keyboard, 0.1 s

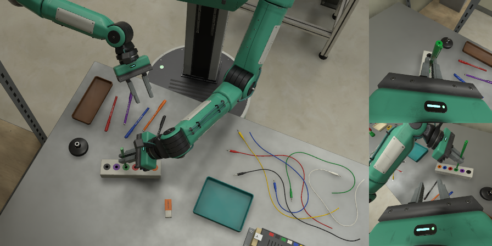R -86 1240 685, 36 63 -69, -90 4 -43, 36. L -149 1330 509, -79 61 -1, -1 0 100, 7. Camera 2266, 3 90 43, 100 -4 0

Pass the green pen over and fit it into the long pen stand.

L> f2 x7
